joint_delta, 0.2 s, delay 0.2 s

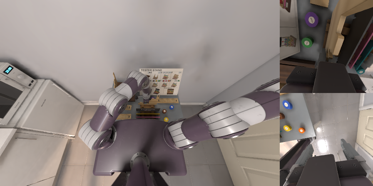R joints 72 25 29 102 0 24 -71, 174 -529 239, 0 0 -100, 0 -100 0, 94. L joints -36 60 27 75 0 18 -53, 394 -57 70, -1 0 -100, -100 -1 1, 10. Torso joints 863. Base. Head 0 60. Camera 9 -3 922, 50 0 -87, 0 -100 0

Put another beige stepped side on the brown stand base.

R500494518488500499501500 L528452490587513469542490 T503 B500500500
